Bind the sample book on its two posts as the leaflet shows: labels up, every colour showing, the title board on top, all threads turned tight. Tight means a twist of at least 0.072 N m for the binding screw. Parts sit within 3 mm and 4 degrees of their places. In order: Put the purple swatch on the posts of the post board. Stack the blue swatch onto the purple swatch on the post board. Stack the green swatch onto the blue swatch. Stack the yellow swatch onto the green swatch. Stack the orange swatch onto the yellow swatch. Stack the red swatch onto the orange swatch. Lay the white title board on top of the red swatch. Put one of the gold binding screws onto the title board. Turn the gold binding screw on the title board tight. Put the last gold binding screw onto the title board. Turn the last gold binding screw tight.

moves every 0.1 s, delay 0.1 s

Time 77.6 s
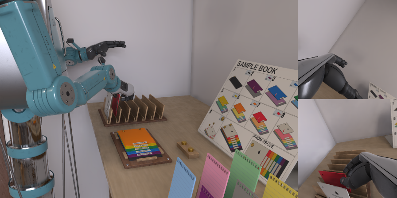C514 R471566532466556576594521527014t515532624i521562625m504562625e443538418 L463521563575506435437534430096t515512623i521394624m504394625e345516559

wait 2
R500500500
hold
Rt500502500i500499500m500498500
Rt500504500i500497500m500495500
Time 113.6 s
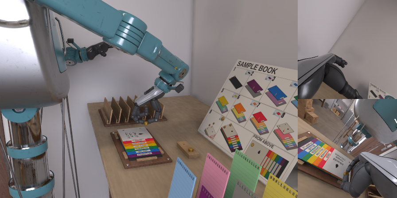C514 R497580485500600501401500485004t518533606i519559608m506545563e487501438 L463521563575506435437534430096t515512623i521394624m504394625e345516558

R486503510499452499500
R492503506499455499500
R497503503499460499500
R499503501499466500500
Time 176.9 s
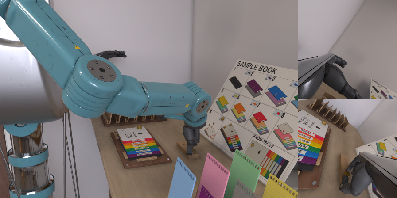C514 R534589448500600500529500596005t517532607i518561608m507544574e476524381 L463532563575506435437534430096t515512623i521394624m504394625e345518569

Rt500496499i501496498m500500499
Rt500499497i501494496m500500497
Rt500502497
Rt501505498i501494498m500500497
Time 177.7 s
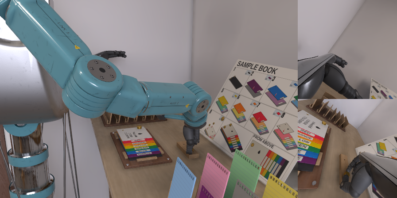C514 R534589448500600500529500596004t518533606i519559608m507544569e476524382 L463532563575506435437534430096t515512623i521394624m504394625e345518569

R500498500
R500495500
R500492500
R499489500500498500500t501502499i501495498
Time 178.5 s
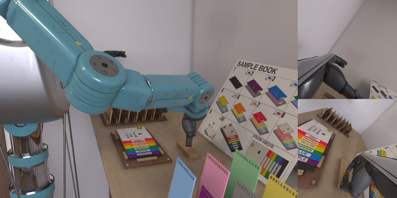C514 R531583450500600499509501600004t518533606i518559609m507544566e478521382 L463532563575506435437534430096t515512623i521394624m504394625e345518569

R462495525500455500500m500501498
R456496529500452501500t499504498i501493496m500501498
R452498532499450501500m500500498
R449499533499448500500t500504498
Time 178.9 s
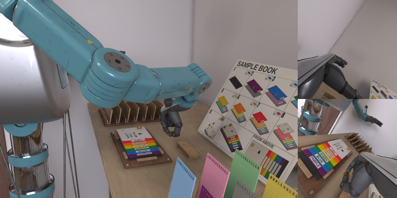C514 R516580459501600500448500586004t518533606i518559609m507545565e483521391 L463532563575506435437534430096t515512623i521394624m504394625e345518569

R448499534500446500500
R450500533500446501500m500500499e508498552
R454501531499446501500e505496555
R458502528499447500500e503491555
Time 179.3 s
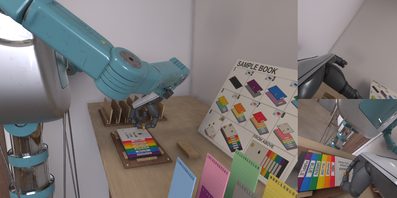C514 R495579473501600501403501524004t518533606i518559609m507545563e487522410 L463532563575506435437534430096t515512623i521394624m504394625e345518569

R465502523500449500500e502486552
R474502516500451500500e502482547
R485502509500454500500e497488538
R493503504500458500500
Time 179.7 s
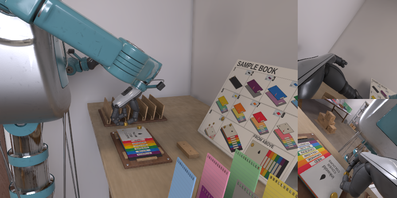C514 R480580483501600501413501451004t518533606i518559609m507545563e488516432 L463532563575506435437534430096t515512623i521394624m504394625e346518569

R498503502499462500500
R499503501499468501500
R500502500500481501500
R500501500500493500500
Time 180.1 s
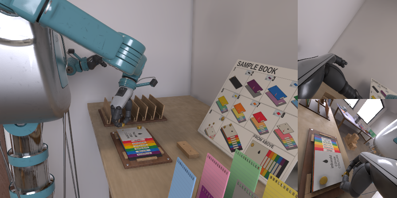C514 R478582484500600500453500412004t518533606i518559609m507545563e485514442 L463532563575506435437534430096t515512623i521394624m504394625e346518569

Rt499502499i501494497
Rt499501499i501496498m500500501
Rm500500502
Rm500499503
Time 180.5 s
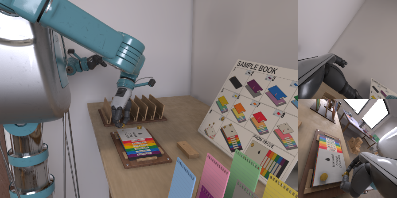C514 R478582484500600500459500409004t518533607i518559609m507545563e485514442 L463532563575506435437534430096t515512623i521394624m504394625e346518569

hold
hold
R501502499
R501503498
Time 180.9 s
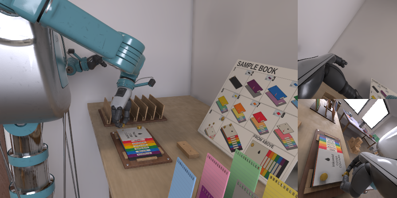C514 R478582484500600500458500409004t518533606i518559609m507544566e485514442 L463532563575506435437534430096t515512623i521394624m504394625e346518569

R501504498
R500504499
R500504500
R500504500
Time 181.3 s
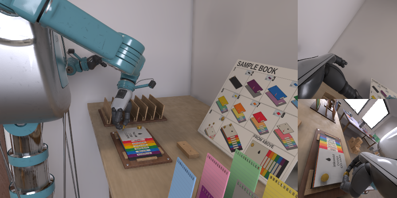C514 R478583483500600500458500409004t518533606i518559609m507544566e485514442 L463532563575506435437534430096t515512623i521394624m504394625e346518569

hold
hold
hold
hold
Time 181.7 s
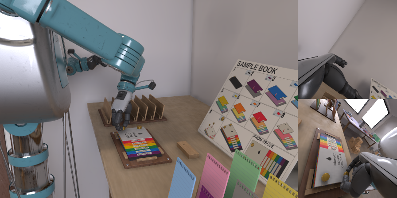C514 R478584483500600500458500409004t518533606i518559609m507544566e485515442 L463532563575506435437534430096t515512623i521394624m504394625e346518569

hold
R499501500500506500500t500501499i501495497m500500501
R499502500500514500500
R499502500500532500500m500501500e506500488
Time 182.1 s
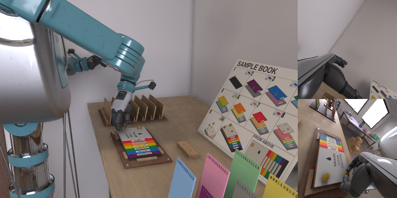C514 R478585483500600500456500410004t518533606i518559609m507544566e485515442 L463532563575506435437534430096t515512623i521394624m504394625e346518569

R499502500500550500500t500502499i501494497m500501499
R500501501500560500500t500504498m500501498e508508465
R500501501500562500500i501493497m500500498
R500501500500561500500t500505497i501493496m500500498
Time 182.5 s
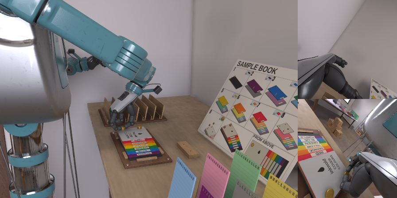C514 R478585484500600500411500454004t518532606i519558608m507545565e487517433 L463532563575506435437534430096t515512623i521394624m504394625e345518569

R501501500501561501500i501492496
R501501500501562501500t500506497
R501501499500562500500m500500499
R501501499500560500500
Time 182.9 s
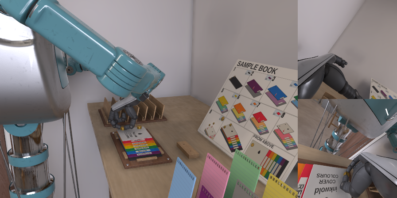C514 R479585484500600500409500541004t518533606i518558608m507545564e486523411 L463532563575506434437534430096t515512623i521394624m504394625e345518569

R501502499500559500500
R501502498501559500500e469517463
R500501498501558500500
R500501498501559500500
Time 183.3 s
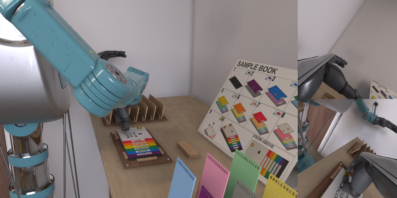C514 R479585484501600499472501596004t517533607i518559608m507545563e477528392 L463532563575506434437534430096t515512623i521394624m504394625e345518569

R500501499501561500500
R499501499501562500500
R499501499500560499500
R499501499500542499500
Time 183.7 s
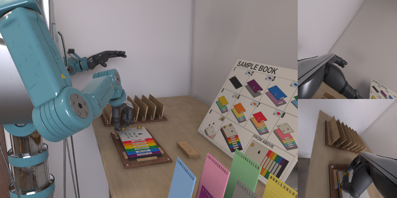C514 R479585483500600500556500583004t517533607i518559608m507545563e455542391 L463532563575506434437534430096t515512623i521394624m504394625e345518569

R499501499500519500500
hold
hold
R499501500500494499500t501505498
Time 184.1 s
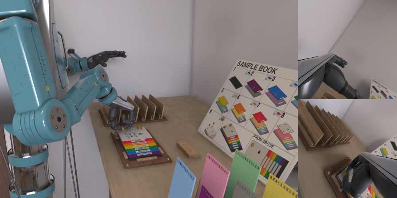C514 R479585483500600500583500556004t517533607i518559608m507545563e444548398 L463532563575506435437534430096t515512623i521394624m504394625e345518569

R499501500500485500500t500502499i500497498
R499500501499467500500t500499500i500501500
R499500501499449500500
R500499501500440500500t500497501i500502500
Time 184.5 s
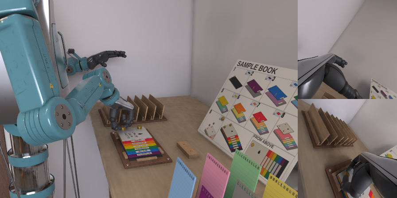C514 R479585483500600500566500575004t517533606i518559609m507545563e450545394 L463532563575506435437534430096t515512623i521394624m504394625e345518569

R501498500501439501500t500497500i500502500
R501497500501440501500t500496500i500504500
R501498501501442501500t500498500i499504500m500499503e543471521
R501499501500441501500i499503499m500499507
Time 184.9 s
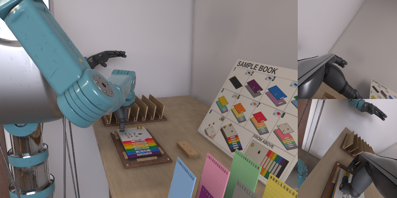C514 R479585483501600499485501599009t518529607i518562609m507545563e474530390 L463532563575506435437534430096t515512623i521394624m504394625e345518569

R500499502500439501500t500501500m500499509
R499498502500438501500
R498498501500438501500m499500505
R498499500500438500500
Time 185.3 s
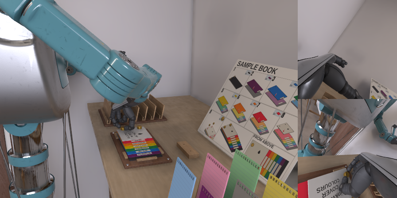C514 R479585484501600500415500553010t518529607i517565608m507543571e486523407 L463532563575506435437534430096t515512623i521394624m504394625e346518569

R499499500500438500500
R499500500499438500500
R499501500499438500500
R500501500499438499500
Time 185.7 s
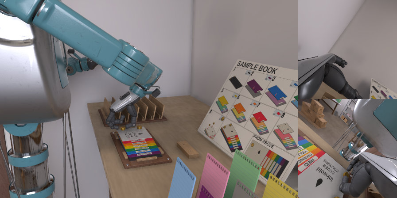C514 R478585484499600501406500466010t518529607i517565608m506543574e488518429 L463532563575506435437534430096t515512623i521394624m504394625e345518569

R500501499499441499500e496487532
R500500499499461499500
R500500500499484499500
hold
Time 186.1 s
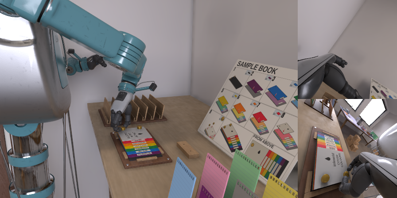C514 R478585483499600500456500410010t518529607i517565608m506543574e486513442 L463532563575506435437534430096t515512623i521394624m504394625e345518569

R500500500500500500500
Rt500502500i500498500
R500500500500501500500t500505500i501495500
hold
R500500500500502500500t500500499i501495500
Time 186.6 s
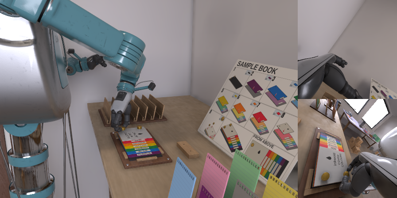C514 R478585483500600500458500409007t517531607i518563608m506543574e486513443 L463532563575506435437534430096t515512623i521394624m504394625e345518569

R500500500500504500500t500498499i500497500
R500500500500508500500t500500499i500498499
R500500500500514500500t500504498i500497498m500500497
R500501501500530500500t501507497i501495496
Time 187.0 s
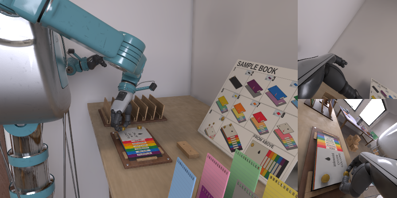C514 R478585483500600500450500413006t517531606i518560608m506543574e486514442 L463532563575506435437534430096t515512623i521394624m504394625e345518569

R500501501500548500500i501495497m500500497
R501500500500558500500t501506498i501494498m500500497
R501500500501560500500m500500497e505511455
R500500500501560500500m500500497
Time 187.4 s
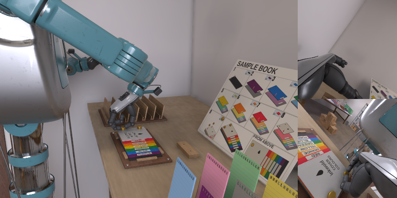C514 R478585484500600500406500466003t517533606i518559607m506543569e487518433 L463532563575506435437534430096t515512623i521394624m504394625e345518569

R500501500500560500500m500500497
R500501499500560501500
R500501499501560500500t501506497i501494497m500500497
R500501499501559500500e484509447
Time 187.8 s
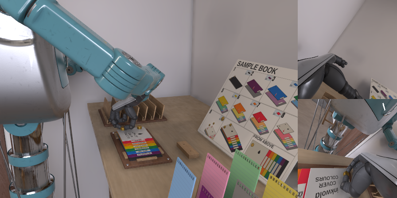C514 R479585484500600500414500551003t517533606i518559608m506543566e486523411 L463532563575506434437534430096t515512623i521394624m504394625e346518569

R499501499501558500500
R499501499501557500500m500501498e466521464
R498501499501557500500
R498501499501558500500e448534487
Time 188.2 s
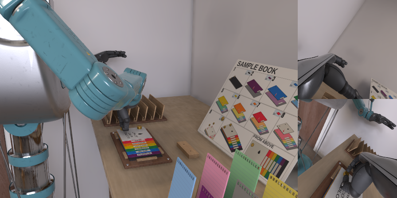C514 R480585484500600500482500598003t517533606i518559608m506544564e477528392 L463532563575506434437534430096t515512623i521394624m504394625e346518569

R498501500500559500500
R498501500500560500500
R498501500500560499500
R498500500500544499500
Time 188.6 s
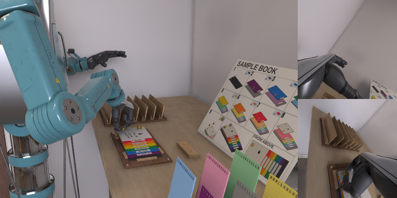C514 R480585483499600500563500578003t517533606i518559608m506544563e454543391 L463532563575506434437534430096t515512623i521394624m504394625e345518569

R498500500500520499500
hold
hold
R499500501499494500500m500501500
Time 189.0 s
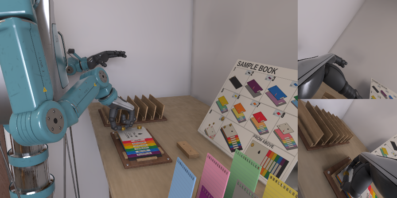C514 R479585483500600501582500557003t517533606i518559608m506544563e442548398 L463532563575506435437534430096t515512623i521394624m504394625e345518569

R500500501499486500500t500502499i500497499
R500500501500467500500t500499500i500501500m500499500
R499499501500449500500m500499500
R500498501500440500500t500498501i500502500
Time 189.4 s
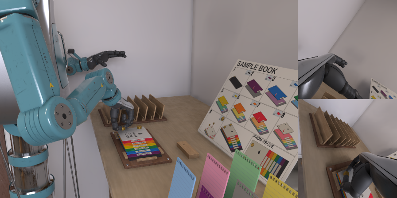C514 R479585483500600500558500581005t517533606i518561608m506544563e448545394 L463532563575506435437534430096t515512623i521394624m504394625e345518569

R500498501500439500500t500497501i500502500
R501498500501441501500t500496500i500503499
R501499500501442501500t500498499m500500501
R501499501500441501500m500499505
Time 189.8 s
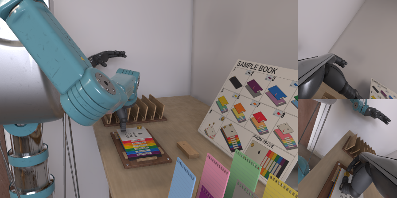C514 R479585483501600500476501597009t517529606i518563608m506544563e473531390 L463532563575506435437534430096t515512623i521394624m504394625e345518569

R500499502500439501500m500499507
R499499502500438501500m500499507
R498499501500438501500m500500506
R498499500500438500500t500500501m500501504
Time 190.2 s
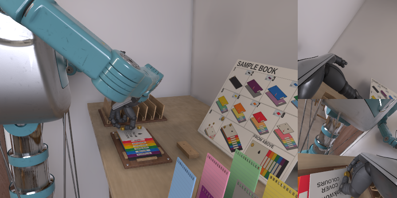C514 R479585484500600500410500543009t517529606i518564607m506543570e485523406 L463532563575506435437534430096t515512623i521394624m504394625e345518569

R499499500500438500500m500501503
R499500500499438500500
R499501500499438499500
R499501499499438499500
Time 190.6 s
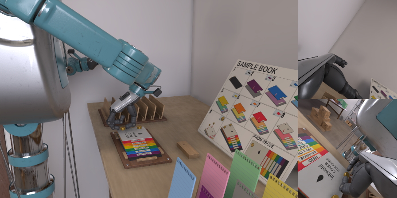C514 R478585483499600501410500457010t517529607i518564607m506544574e487518429 L463532563575506435437534430096t515512623i521394624m504394625e345518569

R500501499499440499500e495487533
R500501500499460499500
R500500500499484499500
hold
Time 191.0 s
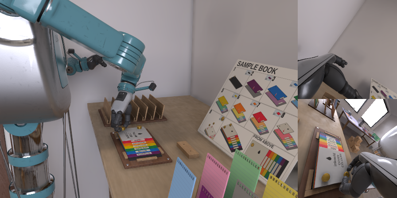C514 R478585483499600500458500409010t517529607i518564607m506544574e485514442 L463532563575506435437534430096t515512623i521394624m504394625e345518569

hold
R500500501500501500500t501503500i500498501
Rt500505500i500496501
R500500500500503500500i500495500
